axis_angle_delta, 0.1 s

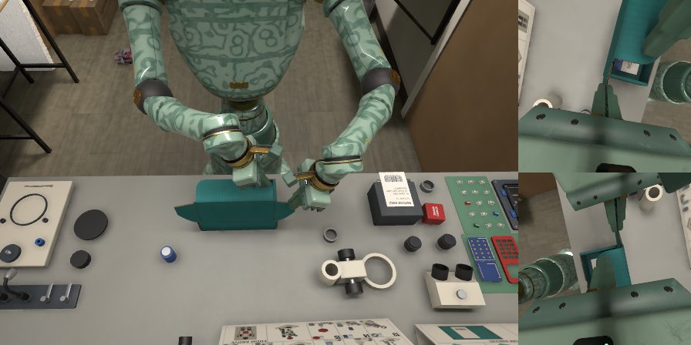R 524 68 999, 0 40 -91, 100 0 0, 0. L 560 142 952, 2 -39 -92, -100 -5 0, 2. Base. Camera 918 52 1683, -52 1 -85, 2 100 0

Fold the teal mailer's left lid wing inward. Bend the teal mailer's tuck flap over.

right position: -0.1 0.0 -1.7; rotation: -0.19 0.97 0.12 0.2; gripper: 0.1
left position: 0.1 -0.1 -0.3; rotation: 0.01 -0.06 1.00 0.3; gripper: 0.0
base: 0.0 0.0 0.0
